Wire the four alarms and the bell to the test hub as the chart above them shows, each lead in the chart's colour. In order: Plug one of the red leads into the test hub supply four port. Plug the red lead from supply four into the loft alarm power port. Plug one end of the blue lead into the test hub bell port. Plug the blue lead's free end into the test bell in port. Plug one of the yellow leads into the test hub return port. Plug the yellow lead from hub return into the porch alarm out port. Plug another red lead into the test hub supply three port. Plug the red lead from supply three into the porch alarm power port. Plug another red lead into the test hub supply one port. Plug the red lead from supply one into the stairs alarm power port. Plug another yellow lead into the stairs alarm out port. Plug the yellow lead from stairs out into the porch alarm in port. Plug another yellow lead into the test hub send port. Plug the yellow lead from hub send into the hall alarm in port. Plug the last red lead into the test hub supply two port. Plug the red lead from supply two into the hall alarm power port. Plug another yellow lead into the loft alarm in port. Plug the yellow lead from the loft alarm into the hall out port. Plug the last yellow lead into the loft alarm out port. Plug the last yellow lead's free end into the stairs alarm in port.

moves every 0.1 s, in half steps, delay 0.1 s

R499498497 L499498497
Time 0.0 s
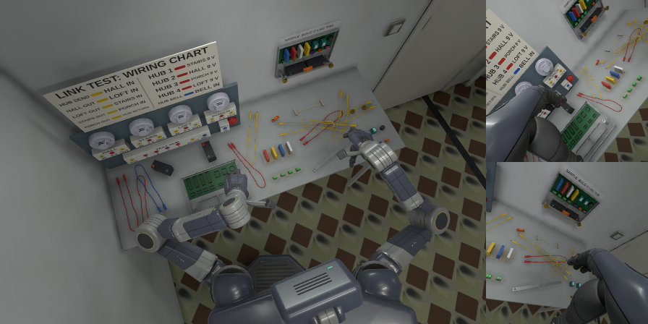C570 R592766358500600500496500600096t515488623i521606624m504606625r487607622l472604602e648756293 L493759315500600500504500400096t515512623i521394624m504394625r487393622l472396602e425742276

E490499
E466496
L501500496 E440493
R501500496 E427491
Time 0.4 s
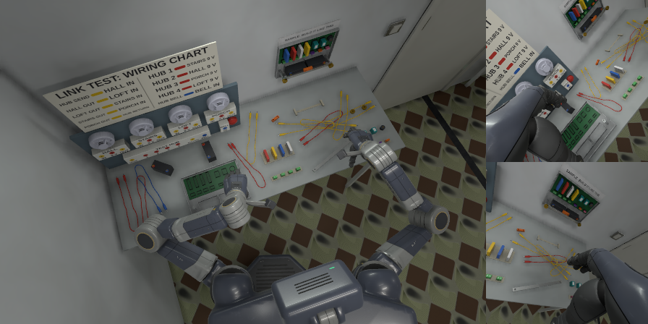C570 R592766358500600500496500600096t515488623i521606624m504606625r487607622l472604602e647756293 L493759315500600500504500400096t515512623i521394624m504394625r487393622l472396602e425742276

E438492
hold
R500498498
hold
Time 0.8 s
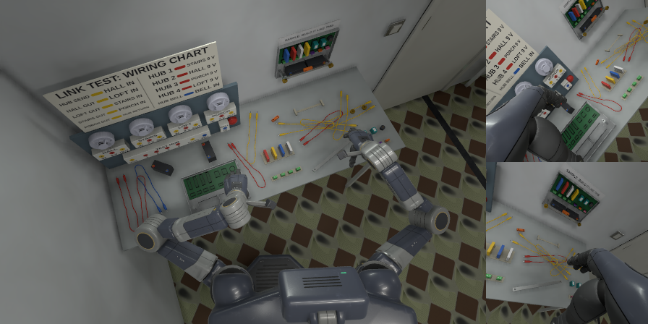C570 R592766358500600500496500600096t515488623i521606624m504606625r487607622l472604602e648756293 L493759315500600500504500400096t515512623i521394624m504394625r487393622l472396602e425742276

hold
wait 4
Li498500500m500512501r500507501l500501500
Li496500500m500543488r500533498l502518507
Li495500500m501558464r502561474l505549500
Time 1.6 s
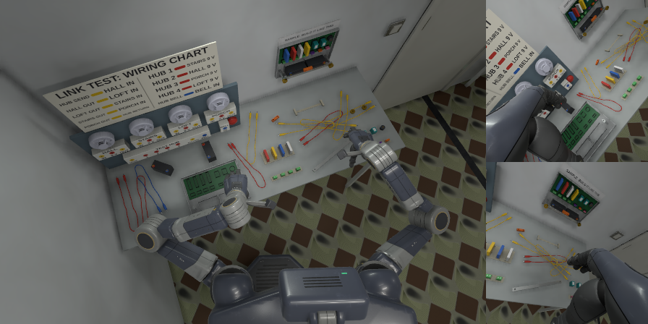C570 R592766358500600500496500600096t515488623i521606624m504606625r487607622l472604602e648756293 L493759315500600500504500400096t515512623i520394624m504401626r487398622l472397603e425742276

Lm502544455r502555453l507562474
Li498500500m502520465r504531452l505544455
Lm501505485r502506471l503515461
Lm500502493r500501488l501501480
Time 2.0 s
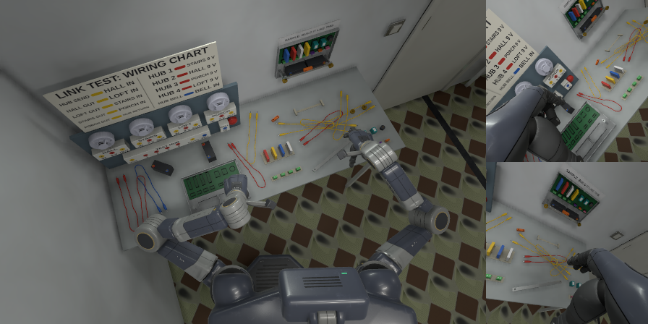C570 R592766358500600500496500600096t515488623i521606624m504606625r487607622l472604602e648756293 L493759315500600500504500400072t515512623i516395624m506456579r490460572l478461567e425742276

Lm500501495r500500495l501500493
Rm500499500 Lr500500497l501500496
Ri498500500m500488501r500494501l500499500
Ri496500500m500457488r500467498l502482507
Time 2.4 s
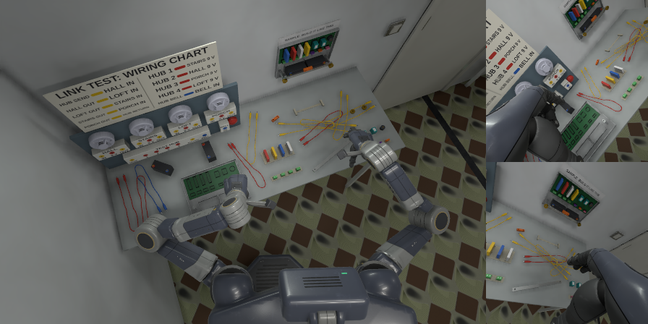C570 R592766358500600500496500600096t515488623i521606624m504603626r487606622l472604602e648756293 L493759315500600500504500400072t515512623i516395624m506457574r490460566l479461560e425742276

Ri495500500m502442464r502438474l505451500
Rm502456455r502445453l507438474
Ri498500500m502480465r503469452l505456455
Rl503484459
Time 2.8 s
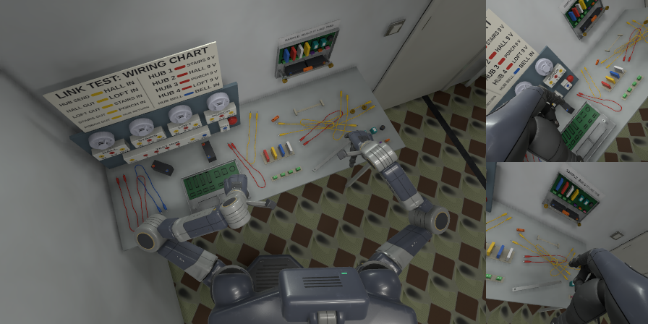C570 R592766358500600500496500600072t515488623i516604624m506545582r490541579l478539581e648756293 L493759315500600500504500400072t515512623i516395624m506457574r490460566l479461560e425742276

Rm500498493l500499479
Rm500500495l500500494
Rr501500498l501500498 B503502497
Rr501500498 B511509487
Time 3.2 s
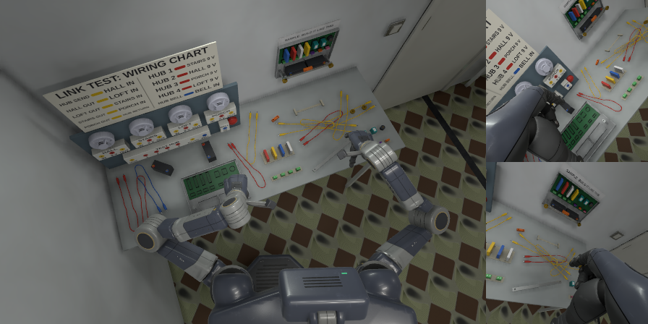C570 R593766358500600500496500600072t515488623i516605624m506544574r490539570l478538561e647756293 L493759315500600500504500400072t515512623i516395624m506457574r490460566l479461560e425742277

Rr500500498 B524518474
Rr500500498 B535526462
B541531456
B540531456
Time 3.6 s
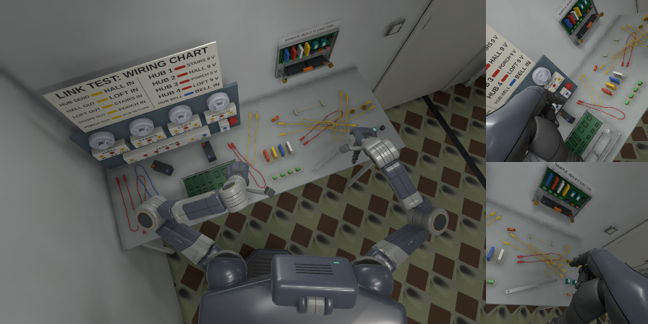C570 R596765364500600500505500600072t515488623i516605624m506544574r490539568l479539560e645756295 L494759329500600500495500400072t515512623i516395624m506457574r490460566l479461560e422743294

Rr500501499 B535526462
B525518473
B511508487
hold
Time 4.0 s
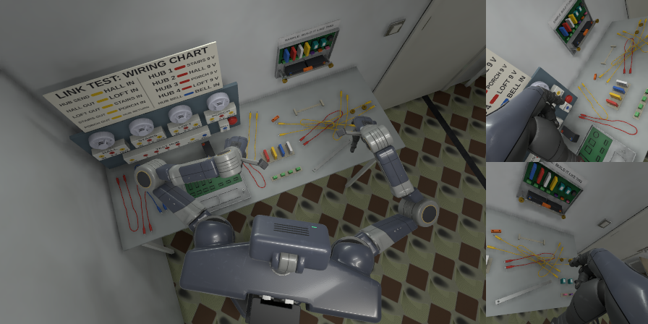C570 R599766373500600499515501599072t515488623i516605624m506544574r490540566l479539560e642757296 L493760350500600499485499401072t515512623i516394624m506457574r490460566l479461560e420742324

hold
hold
hold
hold
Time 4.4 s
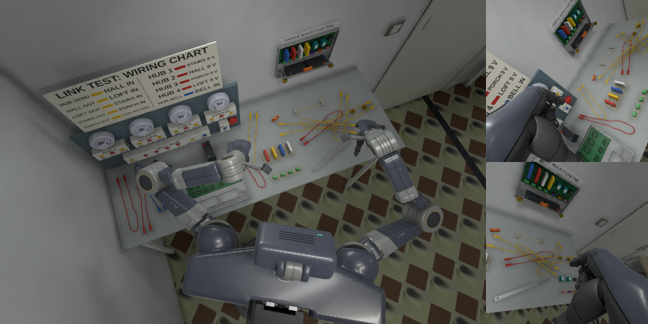C570 R600765370500600500515500599072t515488623i516605624m506544574r490540566l479539560e641756297 L495759347500600500485500401072t515512623i516394624m506457574r490460566l479461560e420742323

hold
hold
hold
hold
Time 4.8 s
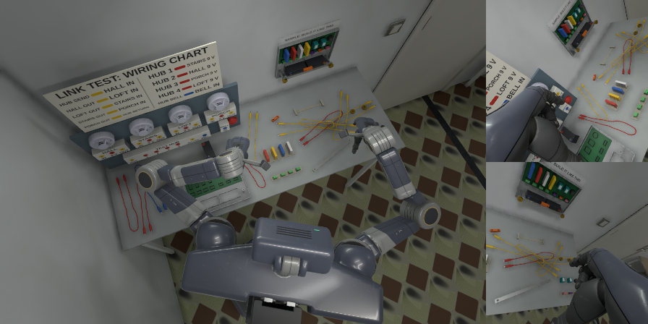C570 R600766372500600500515500599072t515488623i516605624m506544574r490540566l479539560e641756297 L494759348500600500485500401072t515512623i516394624m506457574r490460566l479461560e420742323

R499502496501494494500t500502501i500498501 L497512505500502500500t500498501i500502501e488502488
R498506502502486486500t500510501i500490501 L491530522500506500500t500490501i500510501e476502471
R496510503502474473500t500512501i500489501 L483552537500510500500t500488501i500511501e463510457
R494512499503462463500t500513501i500487501 L477570548500512500500t500487501i500512500e464538463
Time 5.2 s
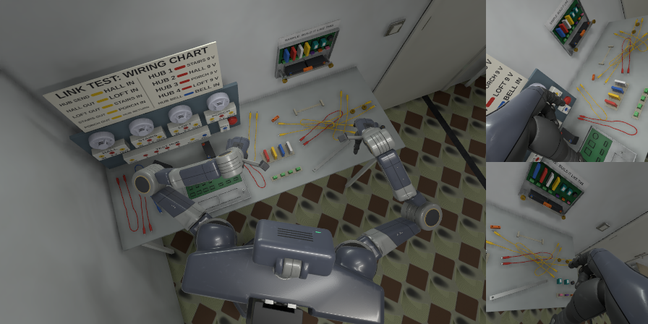C570 R600767372511599501504498600061t515494624i516596625m506544574r490540566l479539560e642756296 L493766352499600499481499402060t515506624i516404625m506457574r490460566l479461560e415743317

R495514497502458457500i499487500 L475580552502514498500i499513490e474572476
R496518499503456455500t500504499i499487500e500494502 L476584554502516498500t500496499i500514485e483594484
R498520498503454455500t500503498i500489500e507498491 L476586558502518500500t500499497i501511484
R499520496504454457500t500508499i500488500e510496484 L476588558502518500500t500495493i501509491
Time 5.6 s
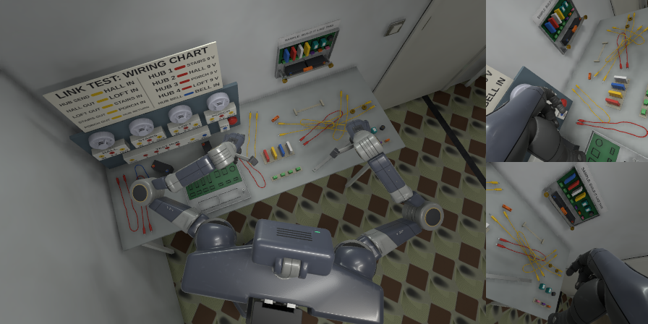C570 R600771372542590512470501595044t515504625i515581625m506544574r490540566l479539560e642754295 L487784365500600499469499405042t515496624i516421611m506457574r490460566l479461560e411760313

R499520496504454457500t500510500i500488500 L476588558502516500500t500490486i501510497
R499520496503456455500t500511500i500495500 L476586558502516500500t500489484i501510500
R499520496503456455500t500511500i500495500 L476586558502516502500t501490488i501505500
R501520496503454455500t500510500 L474588558502516502500t501491494i501505500
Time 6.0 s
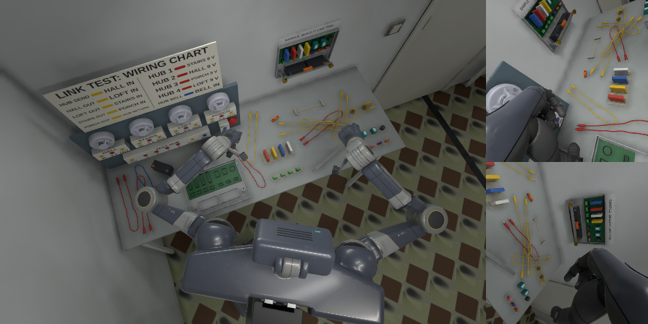C570 R601775373562571533441515580026t515517624i515572626m506544574r490540566l479539560e644754291 L482804378500600499458499409024t516484608i517432608m506457574r490460566l479461560e411774309

R503520495503454455500t500499500i500498500 L476588558502516500500t501490498
R503520493503456455500t500509498i501487497m500500499r500500498l500501498e514494470 L476586558502516500500i500501499e515538504
R505520493504456457500t500503500i500499500m500500501r499500500l500500499e513492468 L476586558502516500500t500497498i501506497m500500499r500500499l500500499e518532511
R505520495502454457500t500504500m500500501 L476586558502516500500t500501500i500501500m500499500r499500500l500501500e525532517
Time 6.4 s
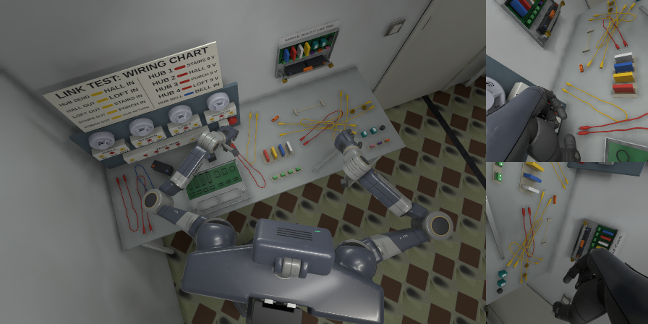C570 R602779373567547557426536557014t515524624i516563624m506544573r490540565l479539559e648753285 L477823392500600499447499415013t517474606i518435607m506457574r490460566l479461559e414783310

R506520497501454455500t500505499i500497499m500500501r500501500 L476586558502516500500t501498500r500500501l500500501e532532522
R508520497503454455500t500501500i500502500r501500500 L478586558502516500500t501497501r500500501l500500501e537530529
R510522497503454455500 L480586554502514500500t501496500e541528530
R510520497503456455500i499504501 L482584545502512500500t500493498i501507497m500500499r500500498l500500498e543526530
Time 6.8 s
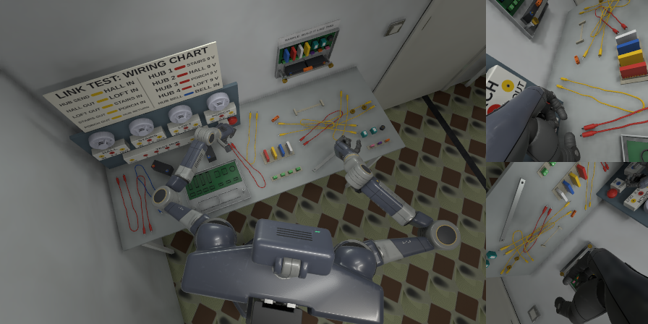C570 R603782374555524580428562531014t515526624i516567625m506544574r491540566l479539559e650752276 L472842405500600499437500422011t518472606i518436608m506456574r490460566l479461560e422789315

R507520495503456455500r499500500 L488578528502508500500t500499500i499500500m500500501r500500499l500500499
R508520497503454455500 L494570513502504500500i500499500m500500501
R510518497501454455500 L497550505m500500501r500500501
R512516498502454457500 L500530498
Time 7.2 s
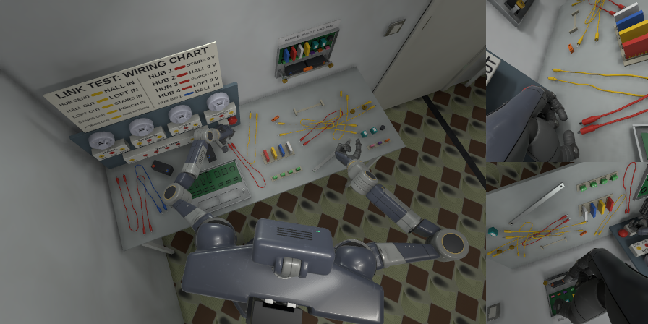C570 R603786374534508594443581513016t515525624i515568625m506544574r490540566l479539559e651748270 L470857409500600500434500425009t518470606i518436607m506456574r490460565l478461559e428794318

R510516499504456457500e495456481 L502514498
R510514499502460459500e498480486
R508510501502470469500e499496494
R504506499501480482500
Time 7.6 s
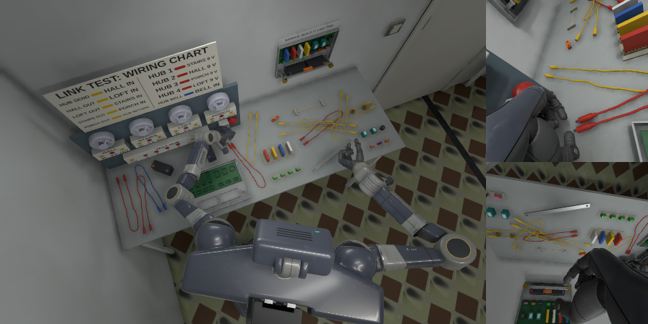C570 R605789375502500600471596500016t515525624i515568625m506544574r490540566l479539559e651740264 L470860409500600500434500425010t518471606i518436607m506456574r490460566l478461559e429796318

R502504498501490492500
R500500498
hold
hold
hold
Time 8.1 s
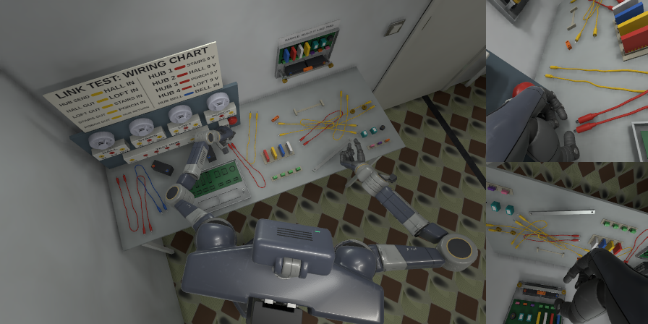C570 R605790375498500600474597499016t515525624i515568625m506544574r490540566l479539559e650738264 L470860409500600500434500425010t518471606i518436607m506456574r490460566l478461559e429796318

hold
R497498496
L499496496
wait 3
L502512498
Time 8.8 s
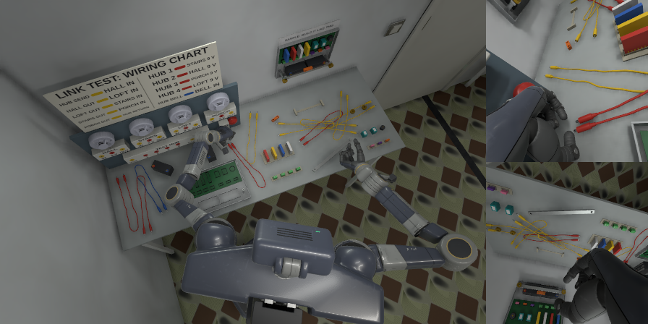C570 R605790375498500600474597499016t515525624i515568625m506544574r490540566l479539559e650738264 L470859409500600500434500425010t518471606i518436607m506456574r490460566l478461559e429796318

L503526495
L505536493500500502500
L503540493500502502500
L501536494
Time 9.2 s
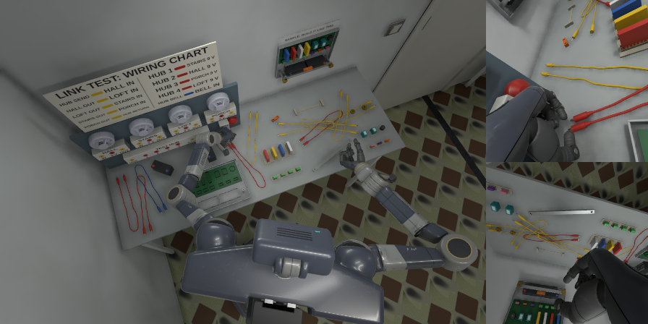C570 R605790375498500600474597499016t515525624i515568625m506544574r490540566l479539559e650738264 L471865408500600500434500425010t518471606i518436607m506456574r490460566l478461559e431798317

L499526494500500500500
L493516491
L487514484i499498502e493502491
L485516478i499498503
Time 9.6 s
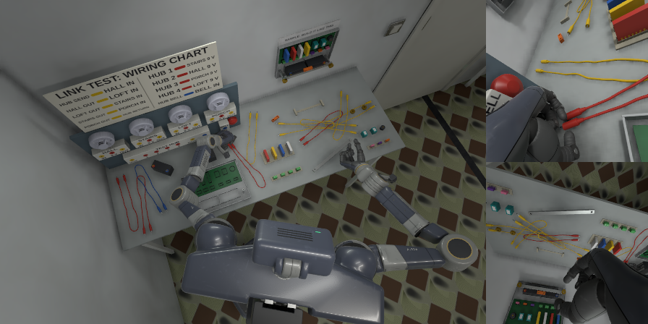C570 R605790375498500600474597499016t515525624i515568625m506544574r490540566l479539559e650738264 L471869408500600501433501425009t518471606i518437605m506456574r490460566l478461559e433800317

L487516480i499497504
L487512482
L492506485
L494504489
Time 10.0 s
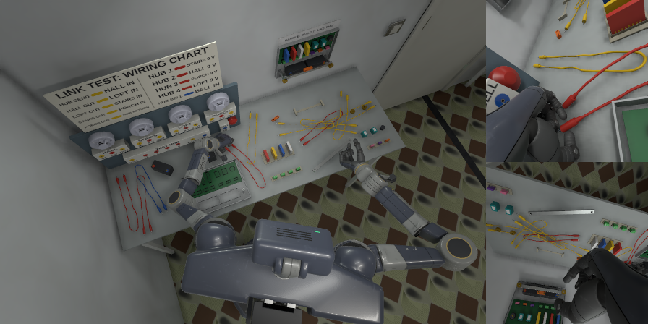C570 R604790375498500600474597499016t515525624i515568625m506544574r490540566l479539559e650738264 L467871404500600501434500425011t518471606i517434609m506456574r490460566l478461559e430801313

hold
hold
hold
hold
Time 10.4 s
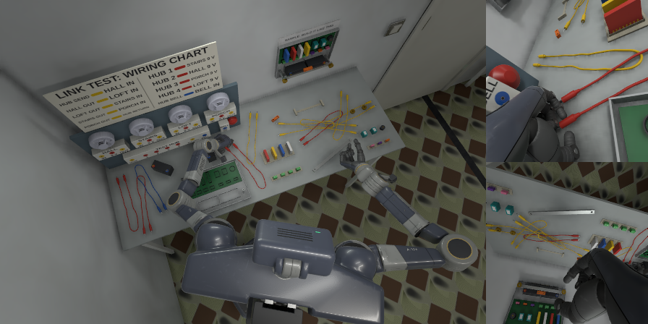C570 R605790375498500600474597499016t515525624i515568625m506544574r490540566l479539559e650738264 L467871404500600500434500425011t518471606i517435608m506456574r490460566l478461559e430801313

Li500501501
hold
Lt500496500i500505500
Lt500495500i501506500
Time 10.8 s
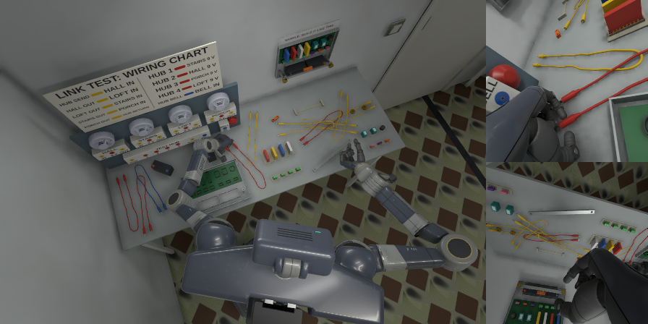C570 R605790375498500600474597499016t515525624i515568625m506544574r490540566l479539559e650738264 L467871404500600500434500425010t518471606i517435608m506456574r490460566l478461559e430801313

hold
Li501505500
Lt500499500i500505500
Lt500498500i500505500
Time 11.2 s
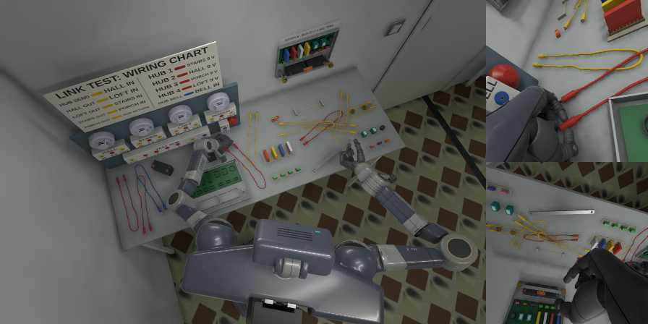C570 R605790375498500600474597499016t515525624i515568625m506544574r490540566l479539559e650738264 L467872404500600500434500425003t517466607i519441608m506456574r490460566l478461559e430801313

Lt500500499i500502499
Lt501494496i501505496m500500497r500500497l501499498
Lt501489493i502510493
Lm500500497r500500497l501499497
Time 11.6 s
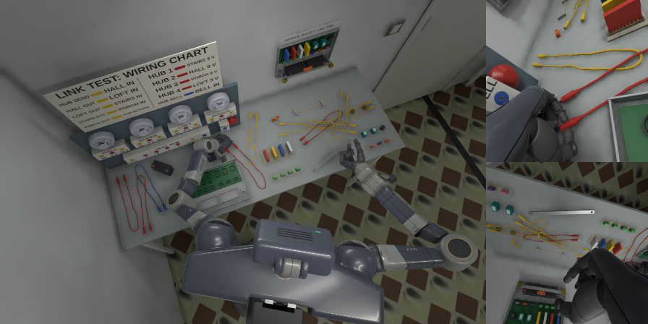C570 R605790375498500600474597499016t515525624i515568625m506544574r490540566l479539559e650738264 L467872404500600500433500425001t518466606i519443606m506456573r490460564l479461558e430801313

R495498497 Lt501488494i502511495m500500497r500500497
R483498496500498500500 Lt501489495m500500497r500500497l500500498
R467496497500496500500 Lm500500497r500500497l500500498
R439496499500492500500 Lm500500497r500500497l500500498
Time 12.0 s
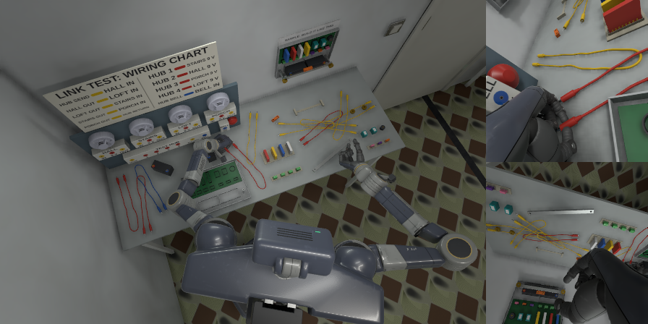C570 R602790375497500600474597499016t515525624i515568625m506544574r490540566l479539559e650739266 L467872404499600500433500425000t517464605i519444607m506456569r490460561l479460555e430801313

R413496499500488500500 L500498498
R399494501500484498500 L500496498i502511494m500500497r500499497l500499498
R397494499500484498500 L500488498
R394494498500486500500 L499470496m500500497l500499498
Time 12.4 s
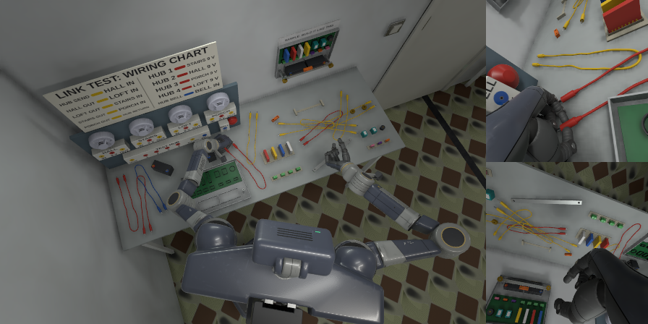C570 R586789375488501599474597496016t515525624i515568625m506544574r490540566l479539559e649742275 L467872403499600500433499425000t517464605i519444607m506456566r490460558l479460553e430801313

R394492498500486502500 L503454491
R394492498502484500500 L510438488m500499498r499499499l500499499e475478498
R397494499502484500500 L518428483500504500500e474470500
R397496499500484500500 L527418476498508500500
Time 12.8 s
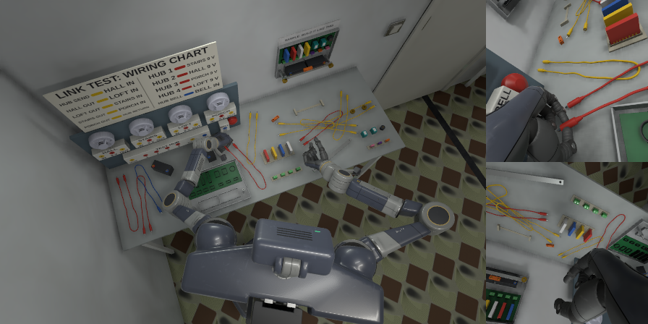C570 R562787375477500597475597494016t515525624i515568625m506544574r490540566l479539559e643745292 L468862402499600500433500425000t517464605i519444607m506456563r490459557l478458551e426798312

R397494499500484500500 L536414470496510501500r500498499
R396494497500484500500 L542412468496512503500
R396494497500484500500 L546410467496512503500e484460517
R397492499500486500500 L548408467496512503500e487456520
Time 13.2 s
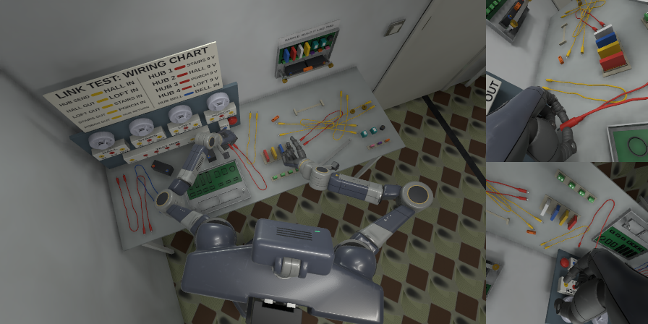C570 R538787375466500594476597491016t515525624i515568625m506544574r490540566l479539559e631747309 L475844397498600499428498430000t517464605i519444607m506455563r490457556l478458551e421792311

R397492499500486500500 L545410465496514501500e493456523
R397494499500484500500 L536410470496512501500e495456523
R398496497500484500500 L521412479494510503500e498452527
R399496489500486500500 L493416493493506505500e500448526
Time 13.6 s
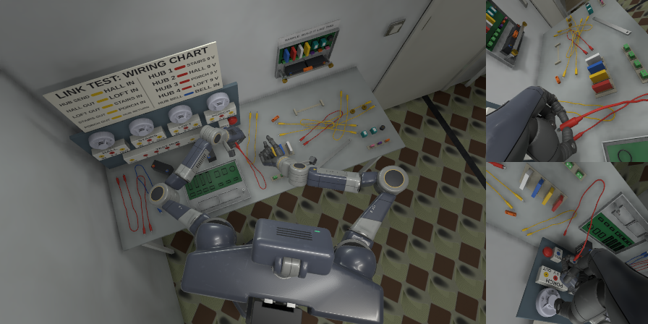C570 R511785376454500589478597488016t515525624i515568625m506544574r490540566l479539559e610747324 L484822389496600496422495438000t517464605i519444607m506455563r490457556l478458551e418779317

R402498478500488500500 L467420507491502507500e500442524
R408504463 L449424514489500510500
R412508452 L446430516491500507500
R420506449 L459446512493498505500
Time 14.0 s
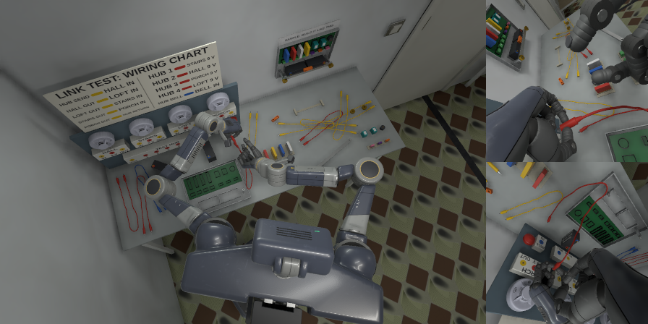C570 R492786372448501586479597486016t515525624i515568625m506544574r490540566l479539559e596748329 L478807391490599490421487440000t517464605i519444607m506455563r490457556l478458551e417769320

R430504452 L475466508495498505500
R452500465 L490484501
R472498478 L500494498
R488498488
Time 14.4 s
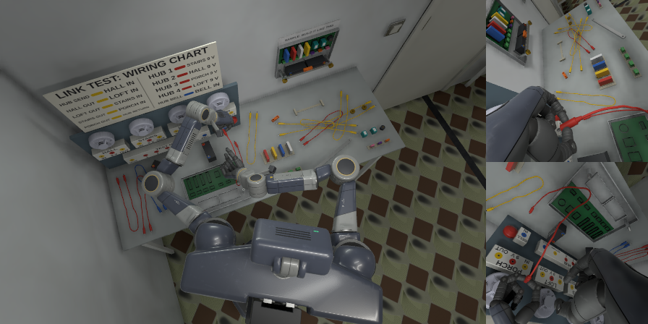C570 R475787362448501586479597486016t515525624i515568625m506544574r490540566l479539559e578750332 L471798393488598487422482440000t517464605i519444607m506455563r490457556l478458551e418764322

hold
L502498498
hold
hold
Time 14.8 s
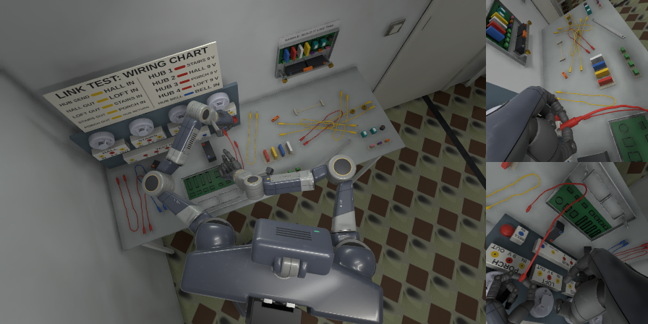C570 R474787361448501586479597486016t515525624i515568625m506544574r490540566l479539559e578750332 L471798393488598487422482440000t517464605i519444607m506455563r490457556l478458551e418764322

hold
R504498497
hold
hold
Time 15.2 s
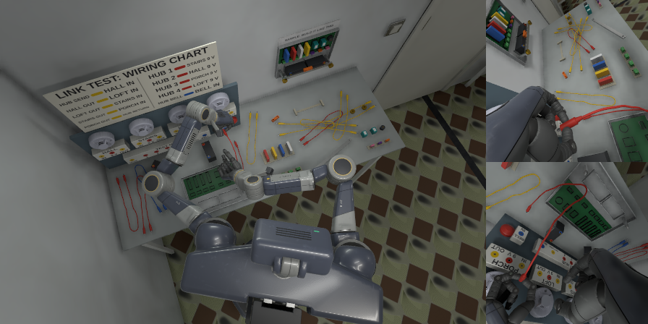C570 R474787361448501586479597486016t515525624i515568625m506544574r490540566l479539559e578750332 L471798393488598487422482440000t517464605i519444607m506455563r490457556l478458551e418764322

hold
hold
hold
hold
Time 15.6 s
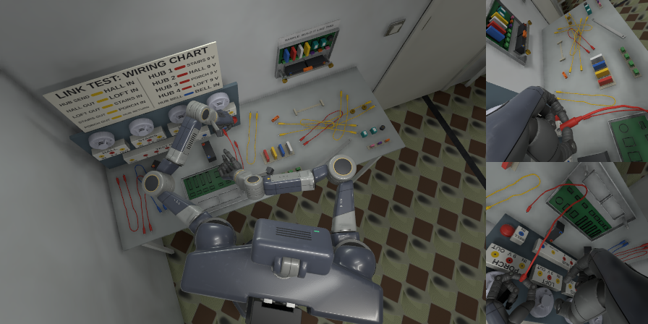C570 R474787361448501586479597486016t515525624i515568625m506544574r490540566l479539559e578750332 L471798393488598487422482440000t517464605i519444607m506455563r490457556l478458551e418764322

hold
R503504508500498502500
R503512522500496502500
R502522540502496502500 Lt502489495i502512493
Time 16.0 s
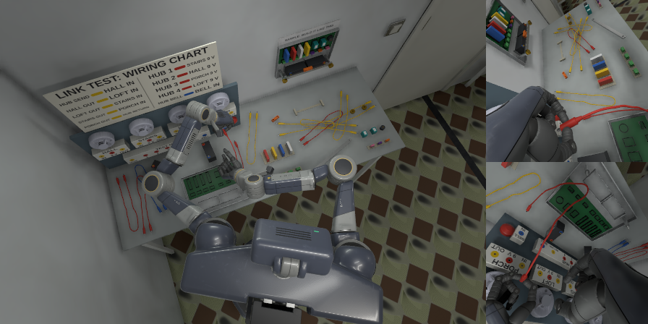C570 R474788364447500585478597486016t515525624i515568625m506544574r490540566l479539559e579751332 L471798393488598487422482440000t517464605i519444607m506455563r490457556l478458551e418764322

R502526554502494502500 L504500497
R505526558502494502500
R508524553
R515518544500498500500e510504501
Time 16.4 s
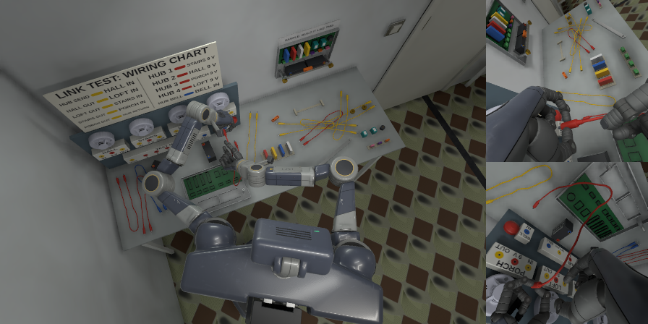C570 R475794376444498583478597487016t515525624i515568625m506544574r490540566l479539559e582756332 L471799393488598487422482440000t517464606i523445607m506455563r490457556l478458551e418764322

R518510538e510498501 L501496496
R511504533e504498501
R502502524e494500503 Lt504489494
R496500515e492500501
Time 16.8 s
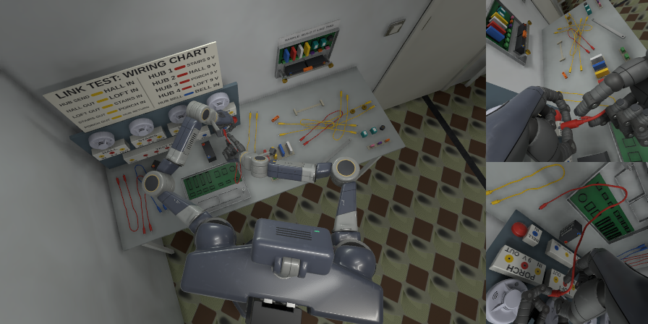C570 R477796384444499583478597486016t515525624i515568625m506544574r490540566l479539559e582755332 L471798393488598487422482440000t517464606i523445607m506455563r490457556l478458551e418764322

R495498509e492500501
Re494500499
hold
hold
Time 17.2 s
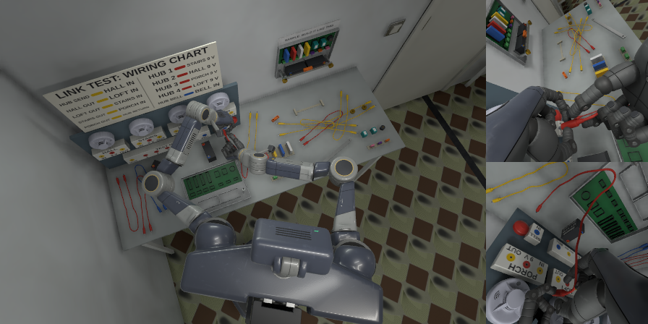C570 R476796386444499583478597486016t515525624i515568625m506544574r490540566l479539559e581755332 L471798393488598487422482440000t518465606i523445607m506455563r490457556l478458551e418764322

hold
hold
hold
Lt504489495i498512492
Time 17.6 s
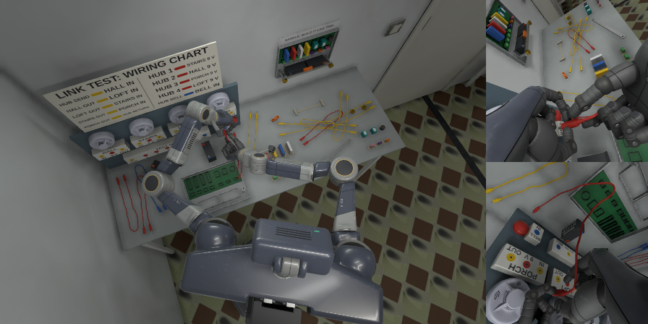C570 R476796386444499583478597486016t515525624i515568625m506544574r490540566l479539559e582755332 L471798393488598487422482440000t518465606i523445607m506455563r490457556l478458551e418764322

hold
hold
hold
hold
